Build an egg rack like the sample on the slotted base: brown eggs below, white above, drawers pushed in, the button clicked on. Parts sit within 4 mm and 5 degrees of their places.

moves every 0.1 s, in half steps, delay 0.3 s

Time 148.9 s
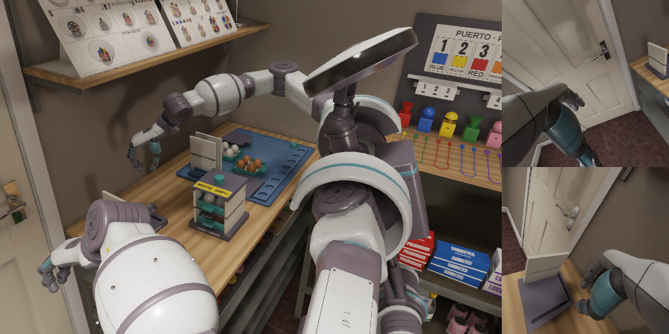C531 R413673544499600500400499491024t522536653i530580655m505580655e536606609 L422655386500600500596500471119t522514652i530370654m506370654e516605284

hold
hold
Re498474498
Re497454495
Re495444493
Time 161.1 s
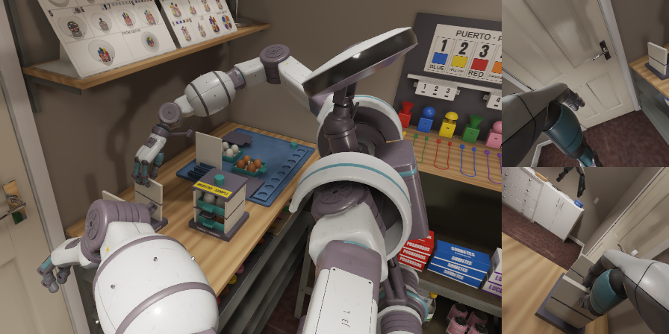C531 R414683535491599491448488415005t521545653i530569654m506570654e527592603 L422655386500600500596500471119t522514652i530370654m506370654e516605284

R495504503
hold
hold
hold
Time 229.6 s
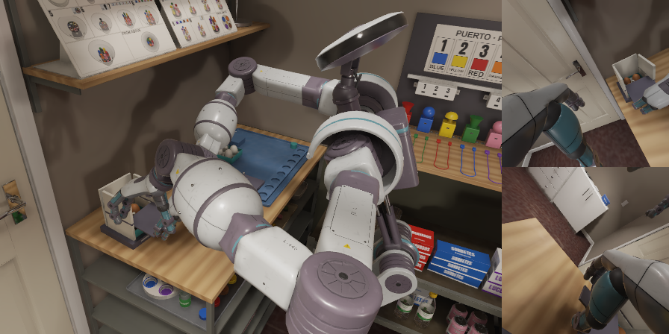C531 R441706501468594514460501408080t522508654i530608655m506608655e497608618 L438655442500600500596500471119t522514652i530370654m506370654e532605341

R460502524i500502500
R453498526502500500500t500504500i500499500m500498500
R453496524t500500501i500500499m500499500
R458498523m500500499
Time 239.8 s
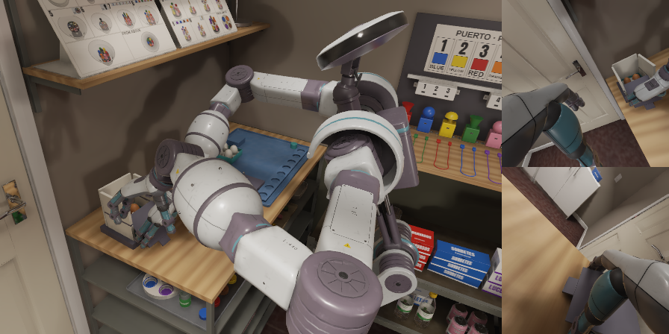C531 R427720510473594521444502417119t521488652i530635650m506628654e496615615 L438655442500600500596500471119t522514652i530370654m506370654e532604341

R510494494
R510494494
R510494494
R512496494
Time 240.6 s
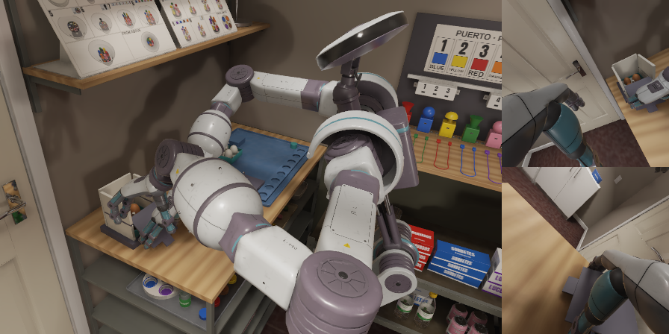C531 R431719508473594521444502417119t521487652i530635650m506628654e496615615 L438655442500600500596500471119t522514652i530370654m506370654e532605341

R510496494
R510496492
R510496494
R510496494
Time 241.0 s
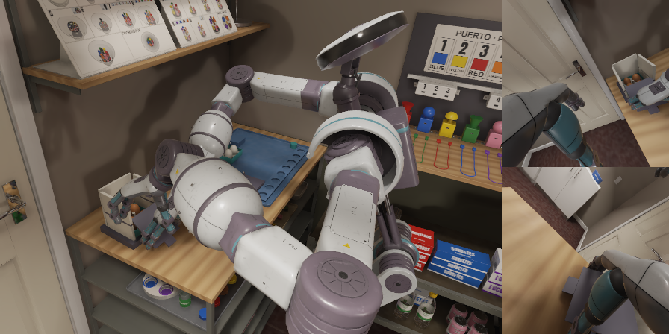C531 R433718507473594521444502417119t521487652i530635650m506628654e496615615 L438655442500600500596500471119t522514652i530370654m506370654e532604341

R510496494
R510494494
R510494494
R510496494
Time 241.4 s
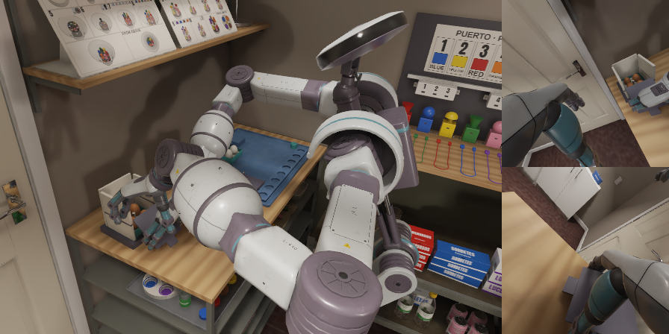C531 R435717505473594521444502417119t521487652i530635650m506628654e496615615 L438655442500600500596500471119t522514652i530370654m506370654e532605341

hold
hold
hold
R505490497495500493500e500480502
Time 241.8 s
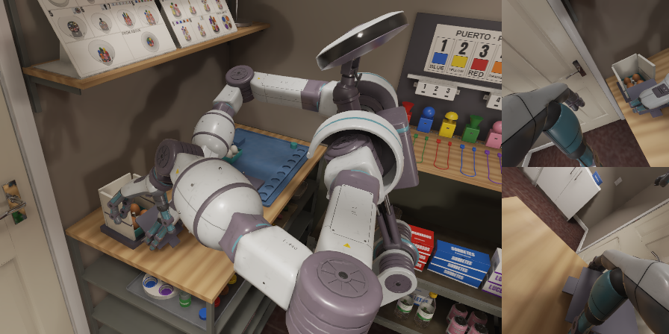C531 R437717504473594521444502417119t521487652i530635650m506628654e496616615 L438655442500600500596500471119t522514652i530370654m506370654e532605341

R510480494489500485500e501470504
R512470492483500478500e504460509
R516468491479502473500
R517464489476502468500
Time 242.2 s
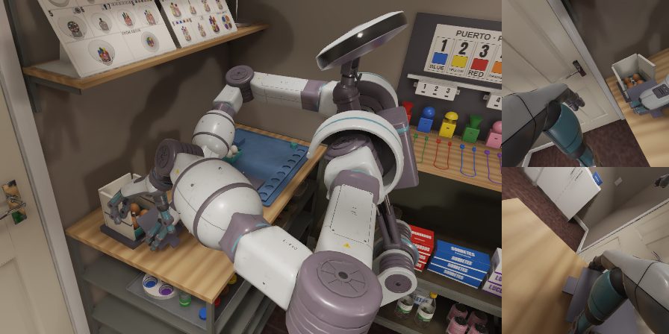C531 R438716504476595519444502417119t522487652i530635650m506628654e496612615 L438655442500600500596500471119t522514652i530370654m506370654e532605341

R517464487476502468500
R517464489476502468500
R517466489476502468500
R517462489476502470500e514510522
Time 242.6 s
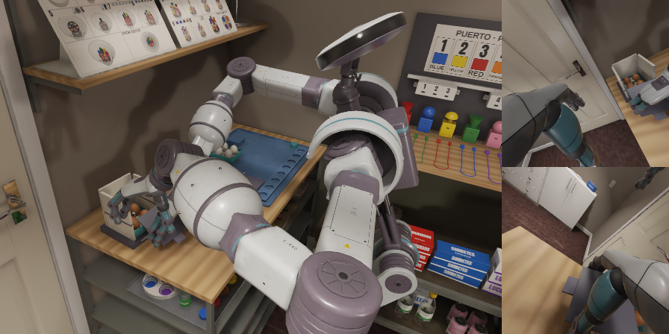C531 R442709501495600504444501417119t522487652i530635650m506628654e497604617 L438655442500600500596500471119t522514652i530370654m506370654e532605341

R516456491478502472500e516528528
R513432499484500480500e521514533
R512414511491500488500e523490534
R507394522495500495500e528462537
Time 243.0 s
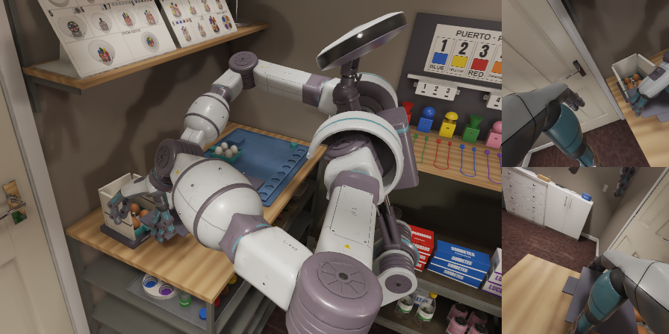C531 R447700497518597486443499418119t521487652i530635650m506628654e499604620 L438654442500600500596500471119t522514652i530370654m506370654e532604341

R512402538e535460543
R515420559e545470553
R519440578e557480564
R524468596500498498500e564502572
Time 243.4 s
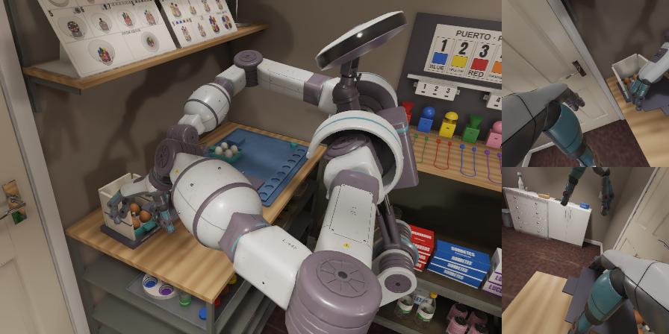C531 R449681502524596482443499418119t521487652i530635650m506628655e505599628 L438655442500600500596500471119t522514652i530370654m506370654e532605341

R524482602e570510573
R527496607e574518572
R525492606e577514567
R527496607500498498500e577516560
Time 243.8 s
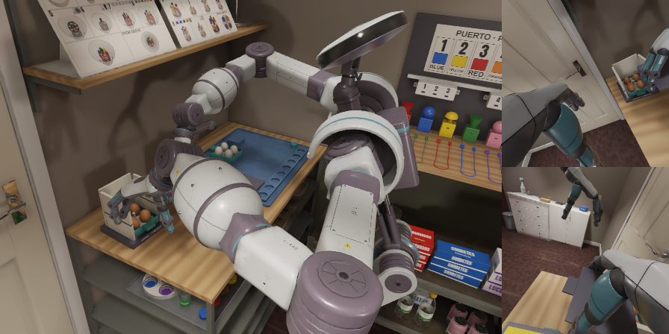C531 R453672517523596482443499418119t521487652i530635650m506628655e518597643 L438655442500600500596500471119t522514652i530370654m506370654e532605341

R527500607e577516556
R527508607e578518553
R527512607502498498500e576520546
R527516607e577518542
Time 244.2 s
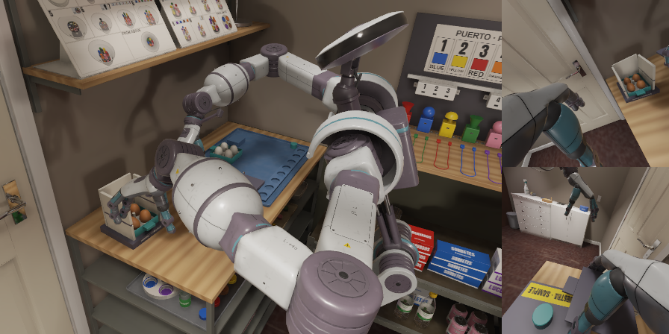C531 R459671539524595482444498417119t521487652i530635650m506628655e535601656 L438655442500600500596500471119t522514652i530370654m506370654e532605341

R527520607e576520538
R526522604e573518533
R526522604502498498500e568516528
R526524604e568516526
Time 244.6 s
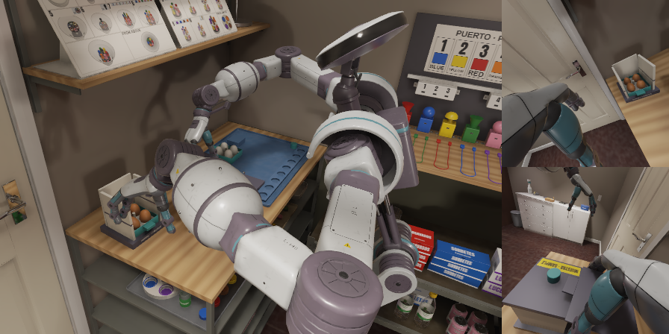C531 R465674561524595483445499417119t521487652i530635650m506628655e551605666 L438655442500600500596500471119t522514652i530370654m506370654e532604341

R526522604e563514520
R526524604502498498500e560512518
R526524604e554512514
R528526603e551512511
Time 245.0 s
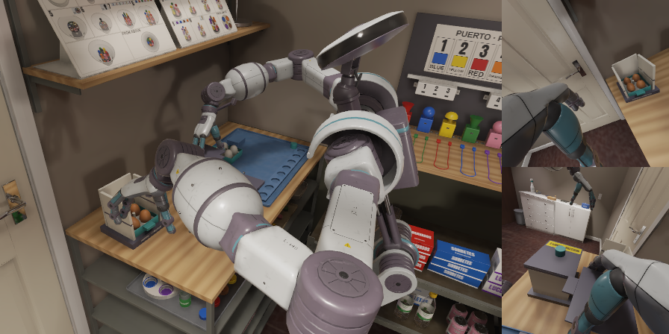C531 R470678583524596483445499416119t521487652i530635650m506628655e566608671 L438655442500600500596500471119t522514652i530370654m506370654e532604341

R526524604502498498500e549510511
R526524604e545508508
R528526603e541508507
R526520602e540504505
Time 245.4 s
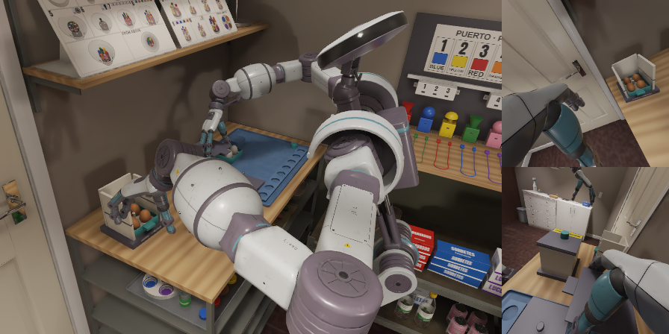C531 R476683604525596484446500416119t522487652i530635650m506628655e578611674 L438654442500600500596500471119t522514652i530370654m506370654e532604341

R528524603502498498500t499509502m500497501e528508504
R524520604502498498500e524502503
R526526602
R524522602502498498500
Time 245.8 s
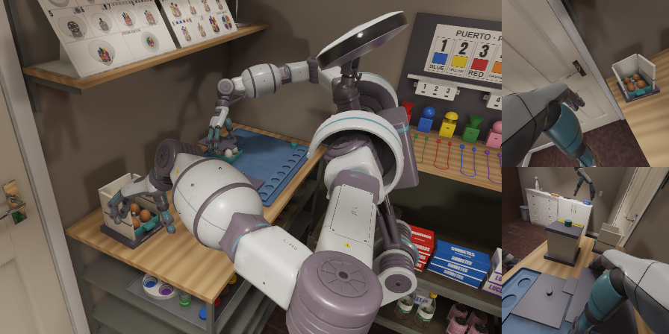C531 R481688626525595484447500415119t521487652i530635650m506628655e586612675 L438655442500600500596500471119t522514652i530370654m506370654e532604341

R528524603
R526524602
R526524602502498498500e504502499
R526522602e496500499
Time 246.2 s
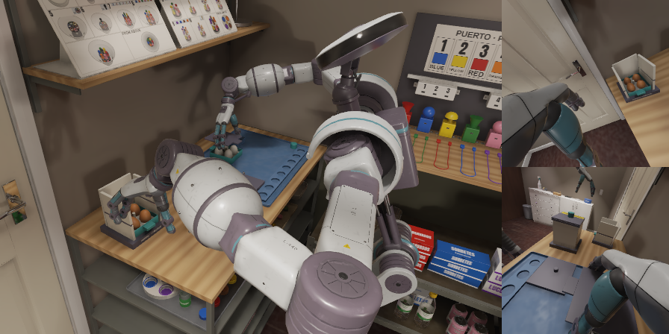C531 R487693647526595485448500415119t521488652i530635650m506628655e590614676 L438655442500600500596500471119t522514652i530370654m506370654e532605341

R524522602e488502499
R526526602
R524526602504498499500
R526528602
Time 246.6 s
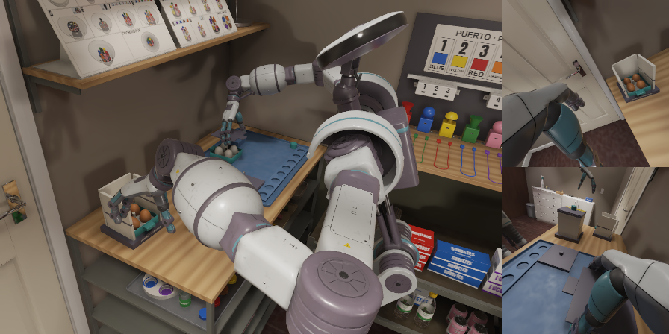C531 R492698669526595485448501414119t521488652i530635650m506628655e590615676 L438655442500600500596500471119t522514652i530370654m506370654e532605341

R525530598e464514496
R522538585502498498500e459516493
R516544565e457520492
R509542543
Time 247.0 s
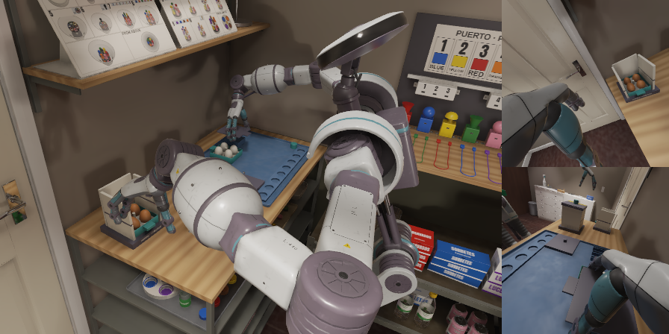C531 R498703690526595486449501414119t521488652i530635650m506628655e585619675 L438655442500600500596500471119t522514652i530370654m506370654e532605341

R503532523t501508502i499494502
R500518508
hold
hold
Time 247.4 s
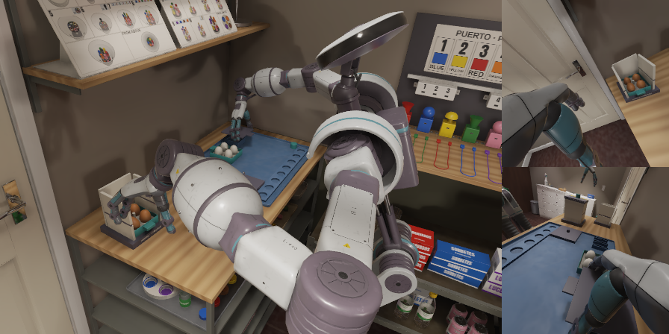C531 R501712703526595486449501414119t521488652i530635650m506628655e578623673 L438655442500600500596500471119t522514652i530370654m506370654e532605341

hold
R498510500504498499500
R498522500
R498524500504498499500
